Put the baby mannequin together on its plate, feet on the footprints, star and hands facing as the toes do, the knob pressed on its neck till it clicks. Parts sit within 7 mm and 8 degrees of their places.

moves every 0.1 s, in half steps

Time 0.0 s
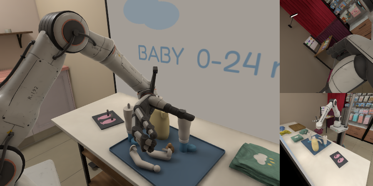C522 R517574362564512424424495435136t521485675i530648677m506649678r482650673l460647646e448506373

R499498497
hold
Ri501500500m501500500r500485502l500497502
Ri503500500m502500500r501441491l502469509
Ri503500500m503500500r502417458l509424494
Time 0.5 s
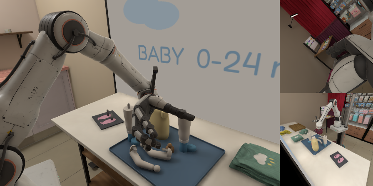C522 R517574362564512424424495435136t521485675i532648677m507649678r483605669l462624654e448506373

Rr503432425l510415454
Rr502471436l506448436
Rr501495468l501487452
Rl500502483
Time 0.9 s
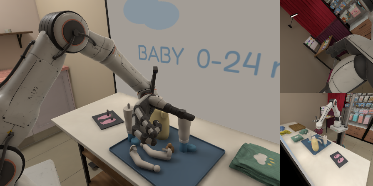C522 R517574362564512424424495435136t521484675i533648677m509649678r485557596l469554590e448506373

Ri501498501r501500497l501502492
R495496502502498501500t500506501i501491501m500494500
R489492510505494504500t500511502i500486501m500488500
R481486522507486508500t500511501i500489500m500488500
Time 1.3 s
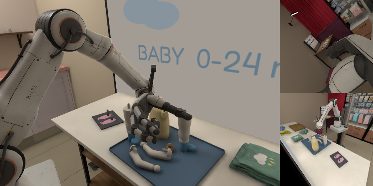C522 R515574364566515427426495432124t521493677i533636678m509640678r486557594l470555585e446505372

R474480530510480511500t500512500i500490500m500488500
R468474538512476517500t500510500i500496500m500488500
R466470543513474519500t500504500i500496500m500495500
R467472542513472519500t500504500i500497500m500496500
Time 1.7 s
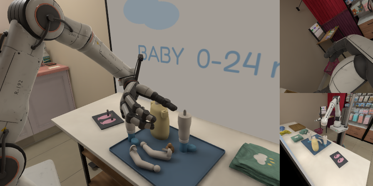C522 R509569374576530442441493419104t522503677i534629678m509629678r486557594l470555585e435497368

R469474541512472521500t500504500i500497500m500498500
R470472539511472523500i500499500m500497500l500500499
R471474537509472522500t500513500i500495500m500492499r499501497l500500497
R473476533507470521500t500502500i500499500m500498500r499500500l501500500
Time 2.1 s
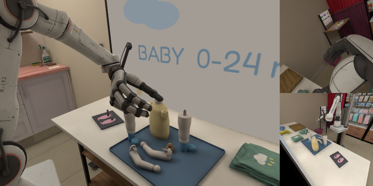C522 R503565384580547462462491408089t522513677i534624678m509622677r486557592l470556583e424490359

R475476533507470523500t500497500m500502501r500500501l500500501
R476476531505472522500m500504501
R478478527505472522500m500502500
R482480524504470524500
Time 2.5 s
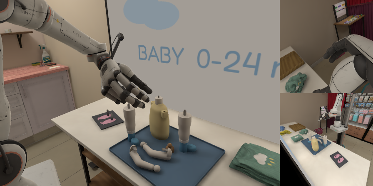C522 R497561392577562482485490402098t521507677i534626678m509626678r486557594l469555584e417486350

R483482521502470523500
R485484517500470522500
R488484516500470522500
R489486514500470522500
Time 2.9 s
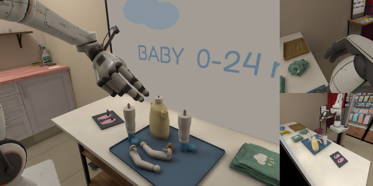C522 R494558397567575499510490401098t521507677i534626678m509626678r486557594l469555585e412484339

R490486515499470521500
R491488514499470521500
R492488512498470523500
R491490509496468522500
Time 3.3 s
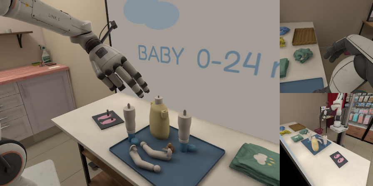C522 R491557401552585511534491406098t521507677i534626678m509626678r486557594l469555585e408483330

R492490512495468520500
R492490512495470520500
R491490514493470519500
R491492514493468519500
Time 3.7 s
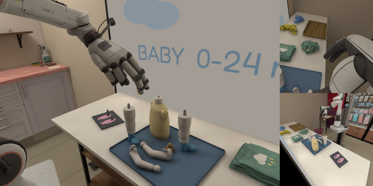C522 R488555405535592516556493418098t521507677i534626678m509626678r486557594l469555585e406483324

R490492515493468519500
R490492517491468518500
R487492518491468518500
R486492520492470516500
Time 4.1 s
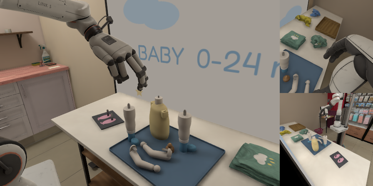C522 R484554409517597516575498434098t521507677i534626678m509626678r486557594l469555585e405483322

R488492521490468515500
R487494523489468514500
R483492525489468514500
R481492526489468514500
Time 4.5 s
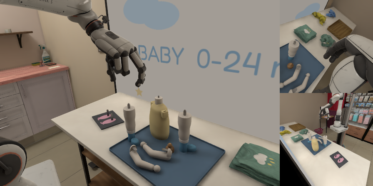C522 R480553415503599510589502455098t521507677i534626678m509626678r486557594l469555585e406483323

R482492529487468514500
R482492529487468514500
R481492531487468514500
R478492532486468511500
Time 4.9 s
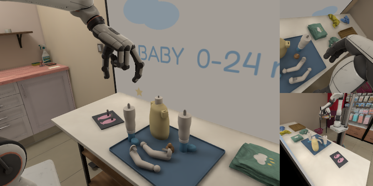C522 R475551421492600498597507477098t521507677i534626678m509626678r486557594l469555585e408483328

R478492532485468508500
R475492533484468510500
R475494533484468510500
R475494533485470508500
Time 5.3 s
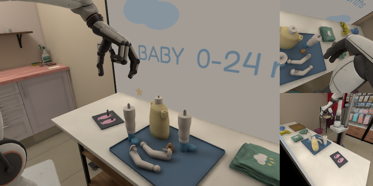C522 R470550427488598484599512497098t521507677i534626678m509626678r486557594l469555585e410483335

R477494529488472506500
R482494523491478505500
R488494516494484504500
R494496508496492503500
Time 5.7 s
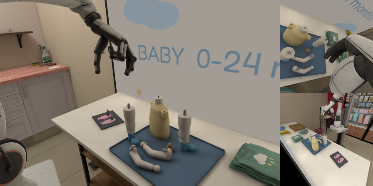C522 R466549433489596473598516514098t521507677i534626678m509626678r486557594l469555585e412484340

hold
R499498497500500500500
hold
hold
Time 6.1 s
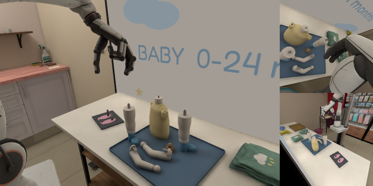C522 R466549433489595472598516514098t521507677i534626678m509626678r486557594l469555585e412484341

B504502500
B514508500
R503500499 B527516500
B539523500
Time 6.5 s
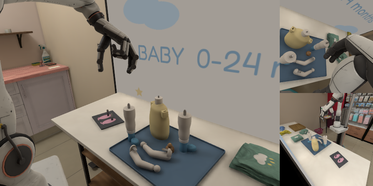C522 R469549440489596473598516515098t521507677i534626678m509626678r486557594l469555585e415484347

B546528500
B549529500
B547528500
B541524500
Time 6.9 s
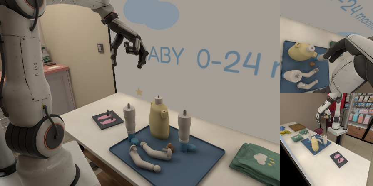C522 R479549461489595472598516514098t521507677i534626678m509626678r486557594l469555585e425484369

B532519500
B520512500
hold
hold
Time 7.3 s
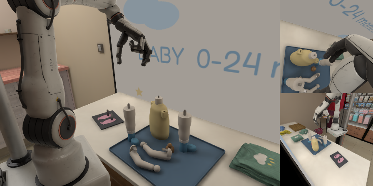C522 R484549470488595472598516514098t521507677i534626678m509626678r486557594l469555585e430484378

hold
hold
hold
hold
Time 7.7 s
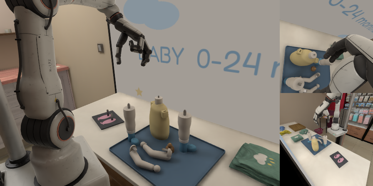C522 R484549470488595472598516514098t521507677i534626678m509626678r486557594l469555585e430484378

hold
R512498493502494501500t500499500i500501500
R527500486504488502500t500500499
R544500479507482503500
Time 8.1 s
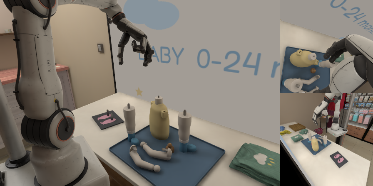C522 R488549469489596473596517521098t521507676i534626678m509626678r486557594l469555585e430484377

R558502472510476507500
R571506468512470508500
R579510465514466507500t500500501
R579512465514466507500
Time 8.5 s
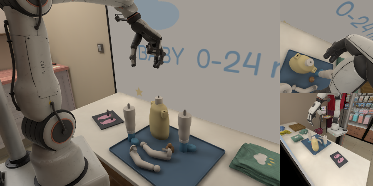C522 R503551463488597478587521544098t521507677i534627678m509626678r486557594l469555585e429483370

R577516464514468509500
R574518467513470506500
R570522469513472506500
R563524470513476506500
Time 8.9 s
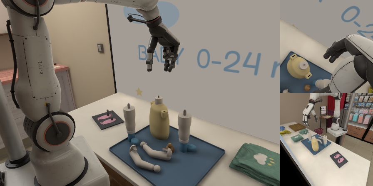C522 R519556457486598483574522564098t521507677i534627678m509626678r486557594l469555585e431483370

R560528471513476506500
R558530472513476506500
R558532472512478508500
R556536471512478508500
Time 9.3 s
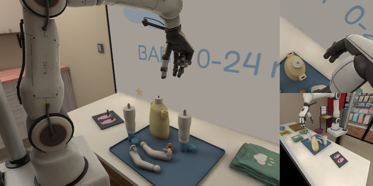C522 R531563452482598489559520578098t521507677i534627678m509626678r486557594l469555585e439484373

R555540473512478508500
R553542472513478511500
R552544470513476511500
R551548469513474511500
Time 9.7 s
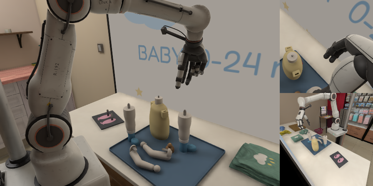C522 R542571447477597494545517588098t521507677i534627678m509626678r486557594l469555585e453488377

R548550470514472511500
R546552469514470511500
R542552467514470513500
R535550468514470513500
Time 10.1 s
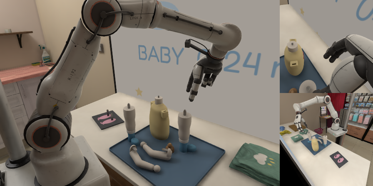C522 R553584440468595498519509598098t521507677i534627678m509626678r486557594l469555585e472497379

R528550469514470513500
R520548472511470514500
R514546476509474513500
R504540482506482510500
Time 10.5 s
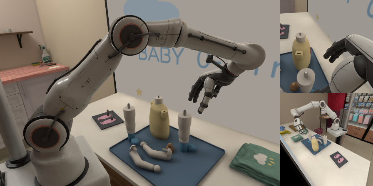C522 R557594434459591498498501600098t521507677i534627678m509626678r486557594l469555585e489511379

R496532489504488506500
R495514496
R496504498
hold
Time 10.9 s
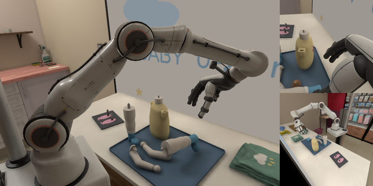C522 R556597434458591498494500600098t521507677i534627678m509626678r486557594l469555585e492514379

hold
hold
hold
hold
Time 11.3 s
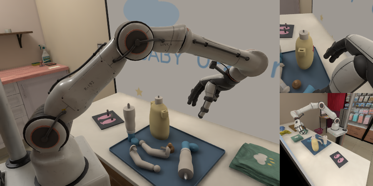C522 R556597434458591498494500600098t521507677i534627678m509626678r486557594l469555585e492514379

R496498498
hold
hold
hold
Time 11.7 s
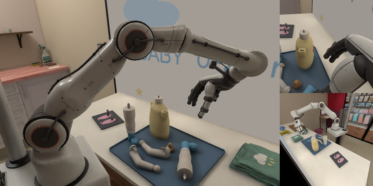C522 R556597434458591498494500600098t521507677i534627678m509626678r486557594l469555585e492514379

hold
hold
hold
R483492503
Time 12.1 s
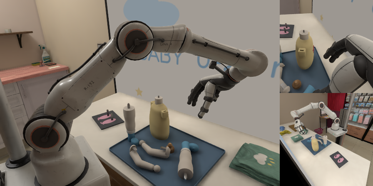C522 R556597434458591498495500600098t521507677i534627678m509626678r486557594l469555585e492514379

R467484509
R445474518500502500500
R426470524500504500500
R411466528500504500500
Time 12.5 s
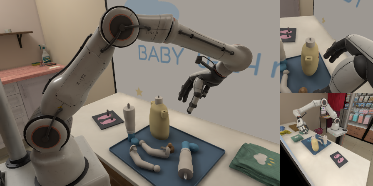C522 R543592438458591499497500600098t521507677i534627678m509626678r486557594l469555585e483505379

R401462530500504500500
R398462531
R398468531502504501500
R397476530
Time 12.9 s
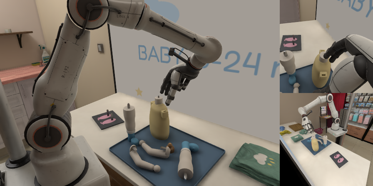C522 R521585445458591500500500600098t521507677i534627678m509626678r486557594l469555585e464493378

R392484530501506503500
R394500531501510503500
R400518532502512501500
R417538529502512501500
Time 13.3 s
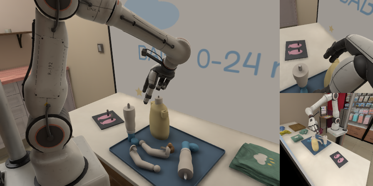C522 R499587452458591503507500600098t521507677i534627678m509626678r486557594l469555585e446486375

R435548524500512500500
R457546515
R475534506
R491518500503502499500
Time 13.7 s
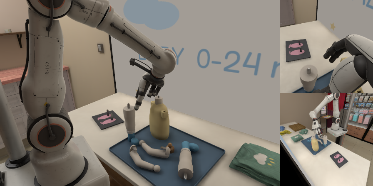C522 R490596455458591504511500599098t521507677i534627678m509626678r486557594l469555585e442485374

hold
hold
R501498498500500500500
R498500499t500501500i500499500m500497500
R489506499t500503500i500496500m500495500
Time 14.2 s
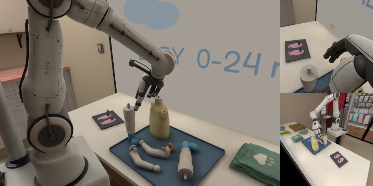C522 R490596455458591505512500599097t521507677i534626678m509624678r486557594l469555585e442485374

R480514499m500495500
R471524500t500503500i500496500m500495500
R464534501501500503500t500503500i500496500m500495500
R462540500i500496500m500495500
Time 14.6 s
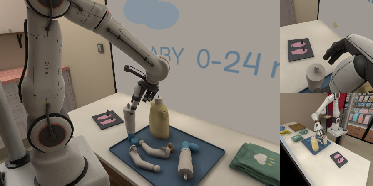C522 R484601455457590505512500599088t522510677i533621678m509619678r486557594l469555585e441485374

R466540501t500503500i500496500m500495500
R475532501t500503500i500496500m500495500
R482524500t500503500i500496500m500495500
R490512497t500503500i500496500m500495500
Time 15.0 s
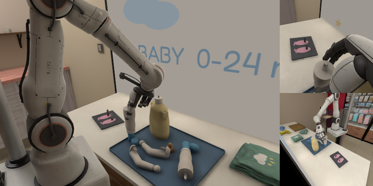C522 R478609456457590505512500599078t522514677i533615678m509611678r486557594l469555585e442485376

Rt500504500i500495500m500495500
R501498498t500504500i500495500m500495500
Rt500504500i500495500m500495500
Rt500504500i500494500m500495500
